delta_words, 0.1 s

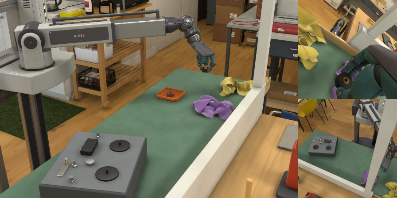R 263 621 1651, 0 100 0, 79 0 -62, 27, tips 15 26 122, 24 68 123, 7 68 123, -8 28 64, -17 31 57. Base. Camera 777, 0 43 90, 100 1 0

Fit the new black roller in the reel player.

R left 33 up 2 near 41 cw 2 close 15t502514496i499492498m500493498r500500498l501500501 B500500500
